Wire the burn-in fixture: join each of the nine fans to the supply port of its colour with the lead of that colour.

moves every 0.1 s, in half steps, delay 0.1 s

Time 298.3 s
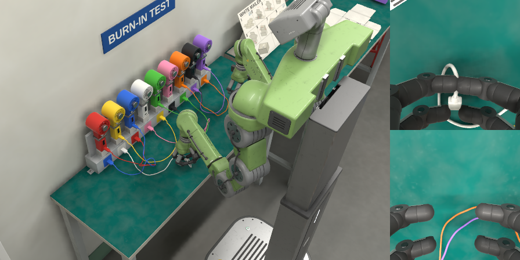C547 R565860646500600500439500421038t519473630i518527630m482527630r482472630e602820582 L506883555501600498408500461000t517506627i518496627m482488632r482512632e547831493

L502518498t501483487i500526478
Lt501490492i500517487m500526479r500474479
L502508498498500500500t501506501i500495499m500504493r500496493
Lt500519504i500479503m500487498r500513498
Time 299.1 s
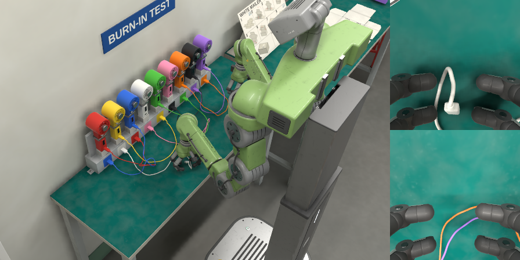C547 R565860646500600500439500421038t519473630i518527630m482527630r482472630e602820582 L506887555501600497408500462043t518530632i518471631m482472630r482528630e548832493

L502494498t500498499
L500482498t500498499m500501500
L500468500
L500450500
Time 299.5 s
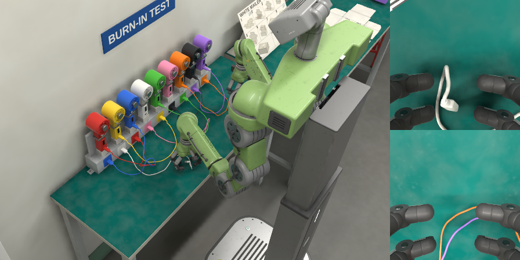C547 R565860646500600500439500421038t519473630i518527630m482527630r482472630e602820582 L506884555501600497408500462039t518528631i518472631m482472631r482527631e548832493

L502440498
L502446498
L502464498
L502482500
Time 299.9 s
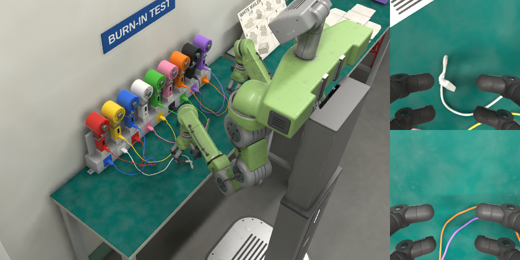C547 R565860646500600500439500421038t519473630i518527630m482527630r482472630e602820582 L506874555501600497408500462039t518527631i518472631m482473630r482527631e547830494

hold
hold
L500500498
hold
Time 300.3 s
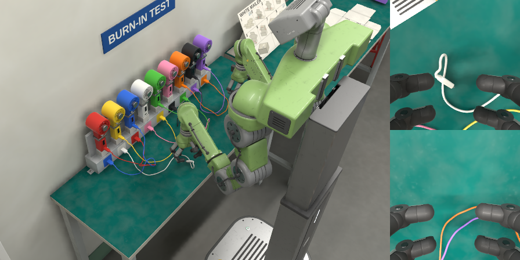C547 R565860646500600500439500421038t519473630i518527630m482527630r482472630e602820582 L506872555501600497408500462039t518527631i518472631m482473630r482527631e546829495

hold
hold
hold
hold
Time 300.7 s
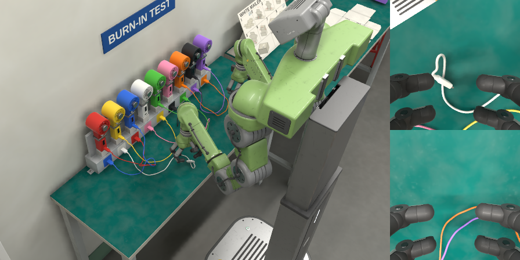C547 R565860646500600500439500421038t519473630i518527630m482527630r482472630e602820582 L506872555501600497408500462039t518527631i518472631m482473630r482527631e546829495

hold
hold
hold
hold
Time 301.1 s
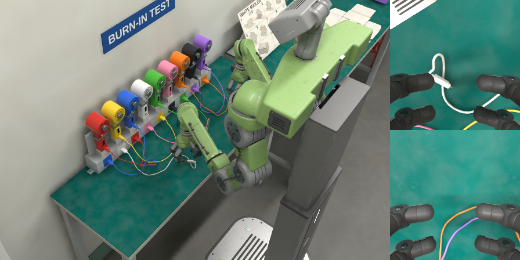C547 R565860646500600500439500421038t519473630i518527630m482527630r482472630e602820582 L506872555501600497408500462039t518527631i518472631m482473630r482527631e546829495

L506502499500488500500t500496500i500505500m500505500r500495500
L515504501500476500500
L519508504500462500500t500496500i500505500m500505500r500495500
L521510504500452498500t500497500i500505500m500505500r500495500
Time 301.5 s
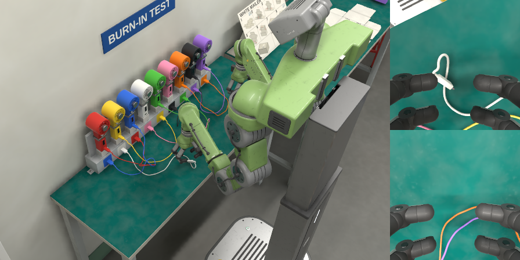C547 R565860646500600500439500421038t519473630i518527630m482527630r482472630e602820582 L508873555502600497413500451032t518524631i518476631m482477630r482523631e547829494

L521510504500446498500i500505500m500504500r500496500
L521512504500444498500t500498500m500503500
L517514503500444500500t500497500i500502500
L515516503500444500500t500499499i500502499m500503499r500497499
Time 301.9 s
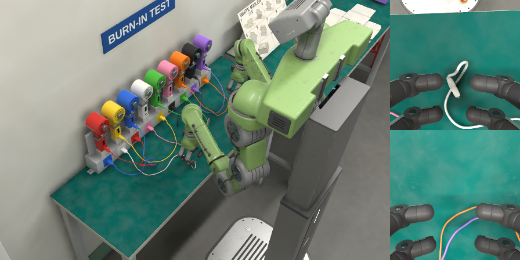C547 R565860646500600500439500421038t519473630i518527630m482527630r482472630e602820582 L512876557504600497438500421024t518521631i518481631m482481630r482519631e548831494

L513520502500446498500t500497498i500506498m500506498r500493497
L510524500500450498500t500500499i500501500m500501500r500499500
L506524499500466500500t500499501i500498501m500498501r500502501
L504522499t500498501i500498501m500498501r500502501
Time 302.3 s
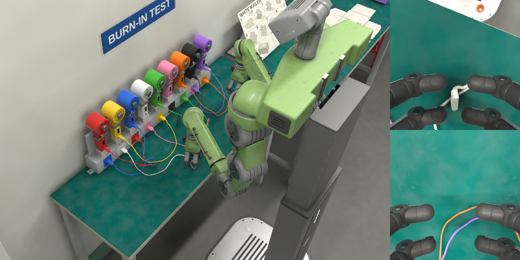C547 R565860646500600500439500421038t519473630i518527630m482527630r482472630e602820582 L515881557505600498473500404020t518519630i518484630m482483630r482516630e549833492

L502524500502496500500t500499500i500502500m500502500r500498500
L502524498t500497499i500507498m500507498r500493498
L502518498t500499500i500501500m500500501r500499500
L502510498t500497499i500502499m500502499r500498499
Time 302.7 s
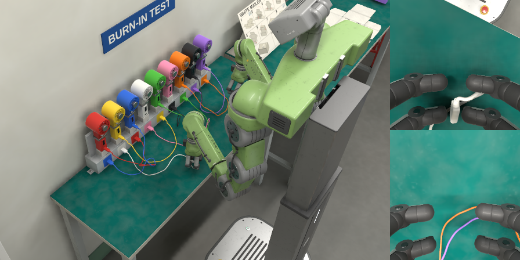C547 R565860646500600500439500421038t519473630i518527630m482527630r482472630e602820582 L515886557505600499475500403014t518517630i518487629m482486629r482513629e549834491

Lt500499501i500501501m500501501r500499501
L500500498t500496501i500504501m500504501r500496501
Lt500496501m500504501
Lt500495500i500504500m500505500r500496500
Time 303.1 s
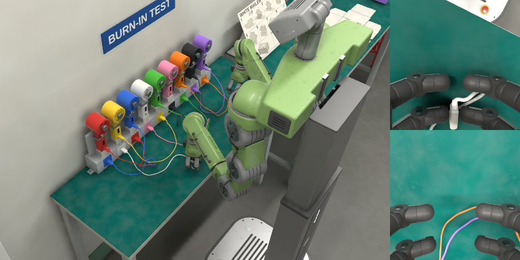C547 R565860646500600500439500421038t519473630i518527630m482527630r482472630e602820582 L515887557505600499475501403010t518514631i518488630m482488631r482512630e549834491

Lt500495500i500505500m500501500r500495500
Lt500496500i500505500r500500499
Lt500496499i500505500m500500499r500501499
Lt500495500i500505500r500501500
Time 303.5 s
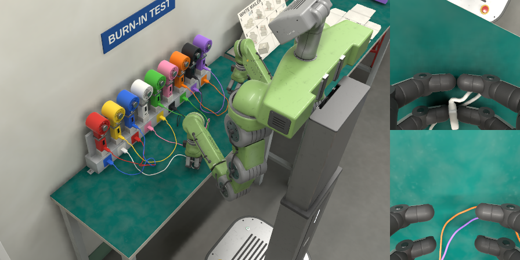C547 R565860646500600500439500421038t519473630i518527630m482527630r482472630e602820582 L515886557505600499475501403000t518509631i518493631m482488631r482510631e549834491

Li500505500
L502496500t500495500i500506500
L502492500t500494499
L500488498t500493498i500505498
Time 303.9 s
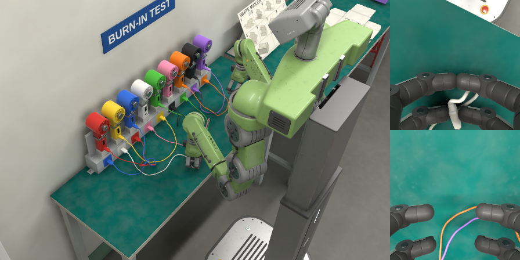C547 R565860646500600500439500421038t519473630i518527630m482527630r482472630e602820582 L515886557505600499475501403000t518507633i518495633m482488631r482511631e549834491

L500484498t500496497i500506496m500503499r500497499
L502482498t500494494i500510493m500507497r500493496
L502488498t500492493i500513491m500510495r500490495
Li500513492
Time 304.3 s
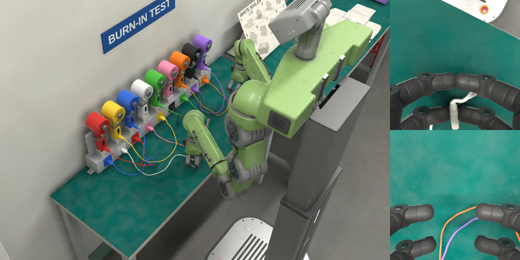C547 R565860646500600500439500421038t519473630i518527630m482527630r482472630e602820582 L515883557505600499475501403000t518506632i518495632m482490630r482509630e549834492

hold
hold
L506498497500514500500
L511498496500530500500
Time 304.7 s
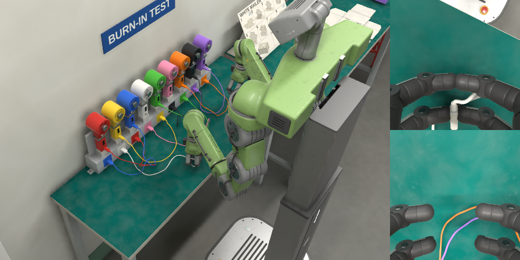C547 R565860646500600500439500421038t519473630i518527630m482527630r482472630e602820582 L515883557505600499474501403000t518506632i518495632m482490630r482509630e549834492

L516496497500548500500t500494496i500510494m500506497r500494497
L518496497500566500500t500495497i500509496m500504498r500496498
L518496497500576500500t500493495i500512493m500508496r500493496
L514498497500578500500t500492495r500491496
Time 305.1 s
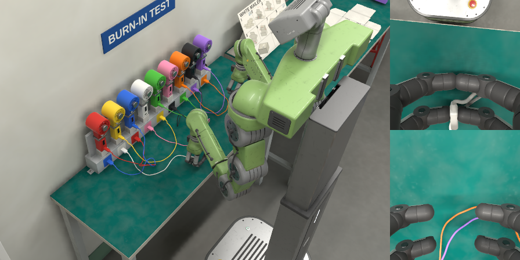C547 R565860646500600500439500421038t519473630i518527630m482527630r482472630e602820582 L519882557504600497433500426000t518506632i518495633m482490630r482509630e550833491

L511498502500578500500i500513492
L509500502500578500500
L505500505500578500500
L504498509500578500500m500509495r500492495
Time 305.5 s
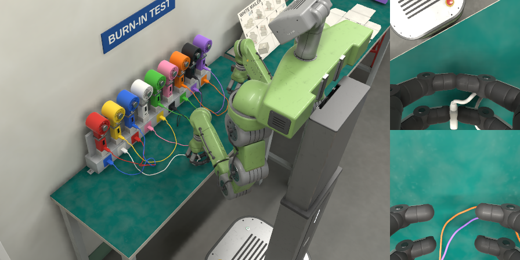C547 R565860646500600500439500421038t519473630i518527630m482527630r482472630e602820582 L520882557502600495406500467000t518506632i518495632m482489630r482509631e550832491

L504498511500578500500
L502500512500578500500
L503500514502578500500
L503502516502578500500
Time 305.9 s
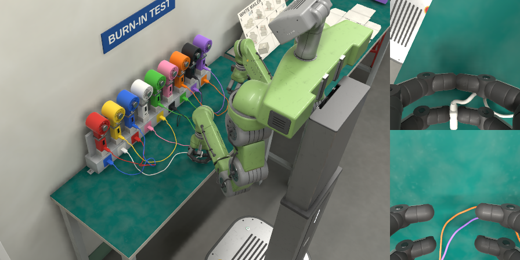C547 R565860646500600500439500421038t519473630i518527630m482527630r482472630e602820582 L521882561499600494405501531000t518506632i518495632m482489630r482509630e549831493

L504500520502578502500
L505500524500578502500
L507502527500578500500
L510502529500574500500
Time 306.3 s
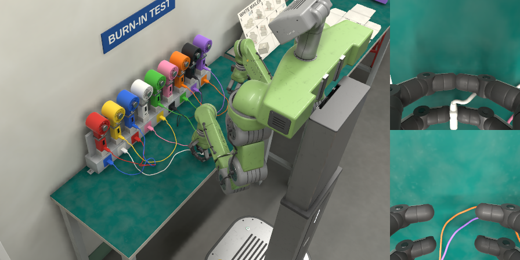C547 R565860646500600500439500421038t519473630i518527630m482527630r482472630e602820582 L521883565496600496432500573000t518506632i518495632m482489630r482509630e549830495

L516502531502554500500
L521504533502534500500
L517504525
L511502514500504500500
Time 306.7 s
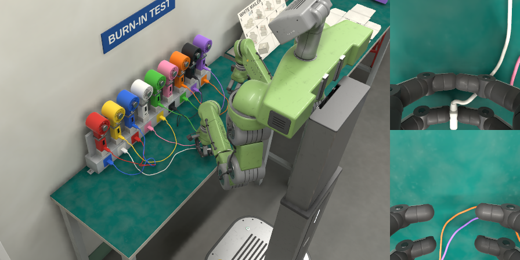C547 R565860646500600500439500421038t519473630i518527630m482527630r482472630e602820582 L525884572495600498461500592000t518506632i518495632m482489630r482509630e548830499

L505500505
hold
hold
hold
hold
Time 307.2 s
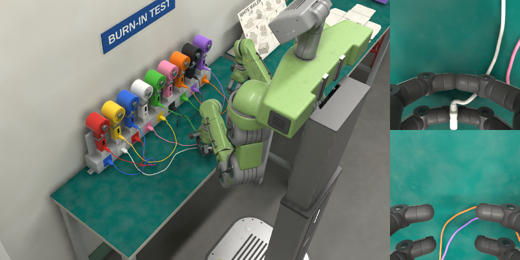C547 R565860646500600500439500421038t519473630i518527630m482527630r482472630e602820582 L525884574495600497462500592000t518506632i518495632m482489630r482509630e548829501

hold
L502498498
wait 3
R489502474500496500500 L502506498
R476508450500488500500 L502512498
R470510439500464500500 L502514498
